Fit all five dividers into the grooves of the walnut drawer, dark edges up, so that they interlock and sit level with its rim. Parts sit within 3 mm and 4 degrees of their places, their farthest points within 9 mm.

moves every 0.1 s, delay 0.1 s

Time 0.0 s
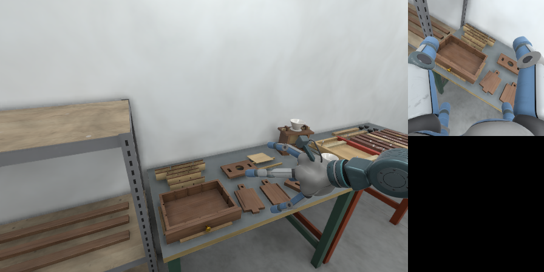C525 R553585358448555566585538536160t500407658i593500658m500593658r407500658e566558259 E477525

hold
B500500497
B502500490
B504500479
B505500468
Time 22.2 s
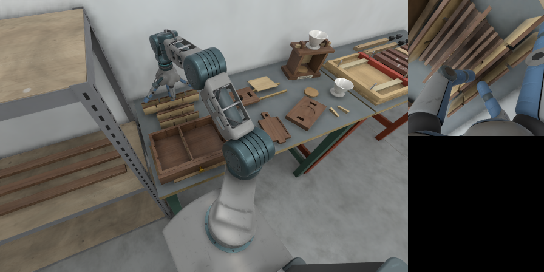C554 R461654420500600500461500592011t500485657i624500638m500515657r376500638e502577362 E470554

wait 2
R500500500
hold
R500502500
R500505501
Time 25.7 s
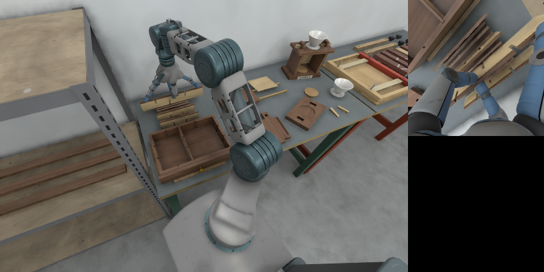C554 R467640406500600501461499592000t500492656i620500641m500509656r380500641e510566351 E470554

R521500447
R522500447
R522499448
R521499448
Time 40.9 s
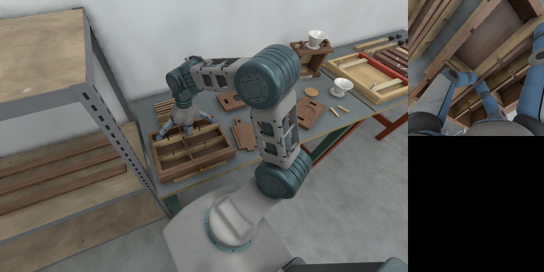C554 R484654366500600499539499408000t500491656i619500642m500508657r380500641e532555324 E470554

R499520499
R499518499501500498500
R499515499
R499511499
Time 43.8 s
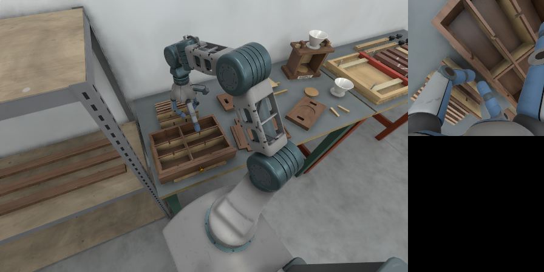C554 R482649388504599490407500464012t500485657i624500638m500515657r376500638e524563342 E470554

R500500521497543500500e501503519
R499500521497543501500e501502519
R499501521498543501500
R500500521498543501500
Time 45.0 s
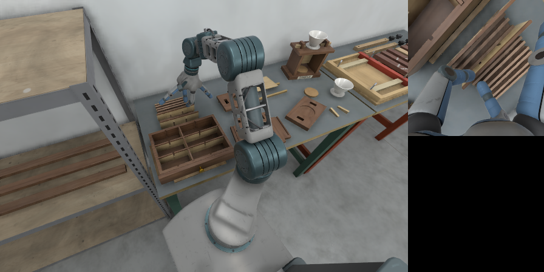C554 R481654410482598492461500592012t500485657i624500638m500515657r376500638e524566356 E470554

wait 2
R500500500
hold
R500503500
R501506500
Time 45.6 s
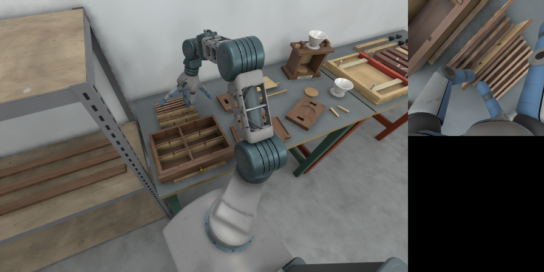C554 R481654410482598492461500592012t500485657i624500638m500515657r376500638e524566357 E470554

R501510500501500500500
R500514500
R500512500
R500508500
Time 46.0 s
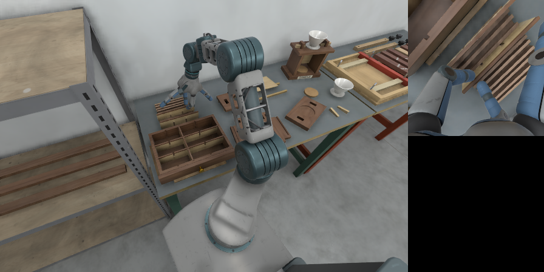C554 R481658410482598493461499592012t500485657i624500638m500515657r376500638e524567357 E470554

hold
hold
hold
Rt500505500m500495500
hold
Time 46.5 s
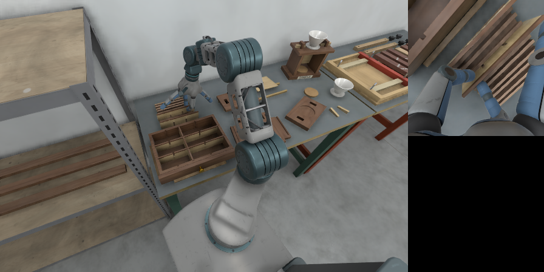C554 R481660410482598493461499592012t500485657i624500638m500515657r376500638e524567357 E470554

Rm500495500
Rt500505500m500495500
Rt500505497m500491495r501500501
Rt500517489i495500504m500474482r506500505
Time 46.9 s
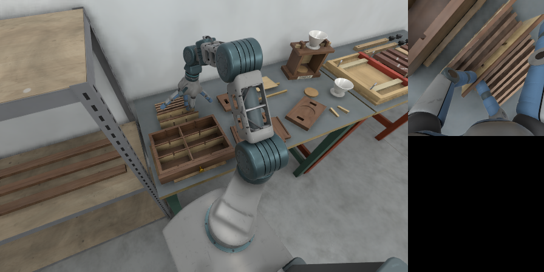C554 R481660410482598493461499592003t500489658i624500638m500511658r376500638e524567357 E470554

Rt500526480i493500506m500461466r507500506
Rt500528478m500459462
R500500500i493500505m500459463r507500505
Rt500527480i493500505r507500505
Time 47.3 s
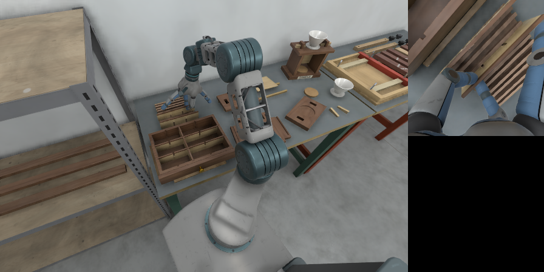C554 R481660410482598493461499592000t500491656i618500643m500509657r381500643e524567357 E470554

Ri493500505r507500505
Ri493500505r507500505
R500499500i493500505r507500505
R500497500i493500504r507500504
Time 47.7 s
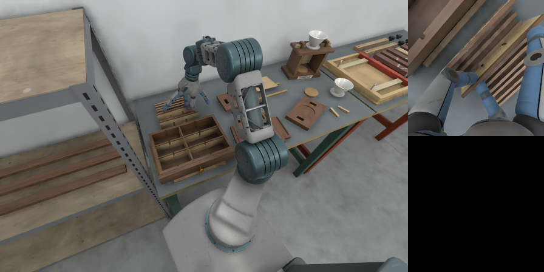C554 R481661410482598493461499592000t500491656i611500648m500509657r389500648e523567357 E470554

R500488500i493500504r507500504
R500475500i493500504r507500504
R500463499i493500503r507500504e505493494
R500456499
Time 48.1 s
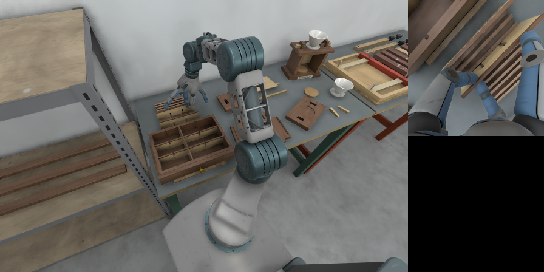C554 R481655410482598493461499592000t500491656i603500653m500509657r397500653e524565356 E470554

R500460496499502500500
R499471491499505500500
R497484481500511500500
R497493468500519500500
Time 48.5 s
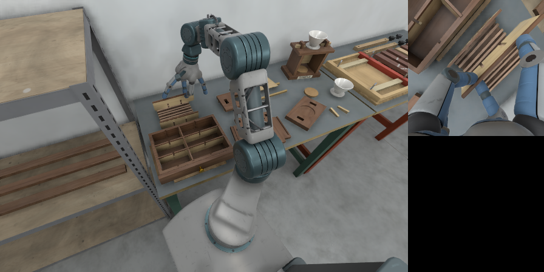C554 R481639408482598494464499593000t500491656i598500655m500509657r402500656e526561352 E470554

R496498456499526500500
R495500449499531501500
R494500445500533501500
R494499443500534500500
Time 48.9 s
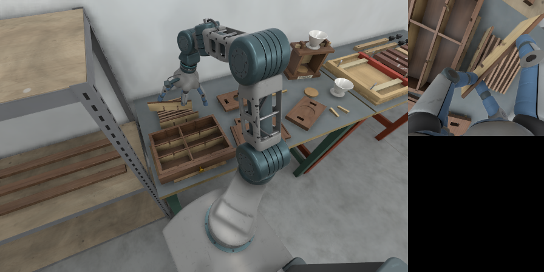C554 R479637391480598500500500600000t500491656i598500655m500509657r402500656e531552335 E470554

R494500442499534500500
R494501443499534501500
R494500444499534501500
R494500443499534500500
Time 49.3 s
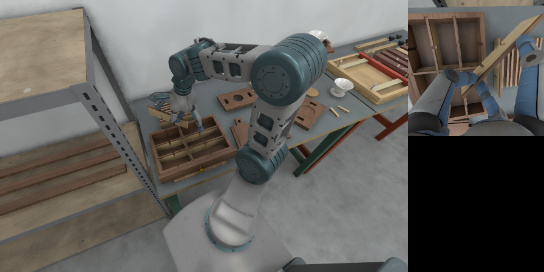C554 R476637367482598511549499587000t500491656i598500655m500509657r402500656e539547316 E470554

R494503446499533500500
R494508451500530500500
R495512461500524500500e495499509
R496514473499517500500
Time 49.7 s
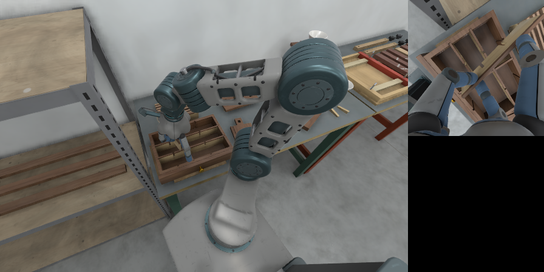C554 R474639345489598518584500554000t500491656i598500655m500509657r402500656e546548315 E470554

R499513484499510500500
R499509493
R499504498
hold
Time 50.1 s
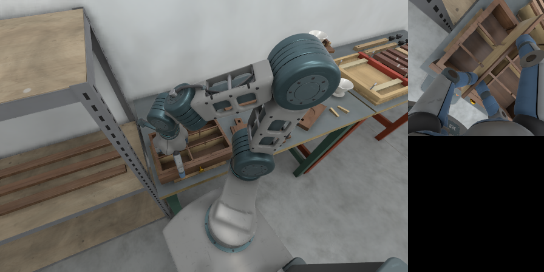C554 R474644337492598520592499539000t500491656i598500655m500509657r402500656e542547316 E470554

R500500500
hold
hold
R500501500500501499500
R500502501
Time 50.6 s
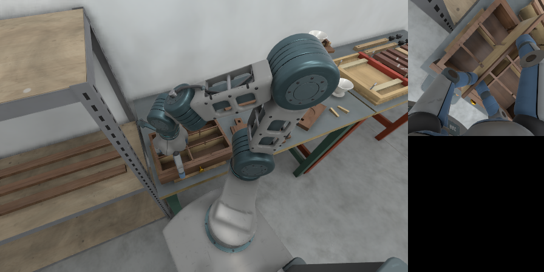C554 R473644337492598520592500540000t500491656i598500655m500509657r402500656e542547316 E470554

R499505501500501499500
R500508500500501499500
R500510500
R500510500
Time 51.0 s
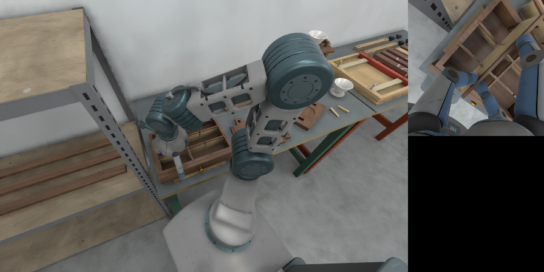C554 R473647337494598520592498538000t500491656i598500655m500509657r402500656e539547316 E470554

R500510501498500499500
R500508501496500498500
R499506501496500498500
R500505501497500499500t500526481i498500501m500459462r501500500
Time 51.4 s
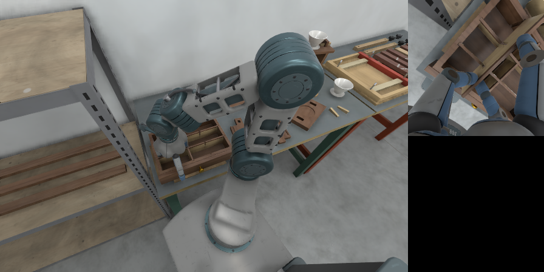C554 R473650337495598517593498538000t500491656i599500655m500509657r402500656e536547317 E470554

hold
hold
R500502501498500499500
hold
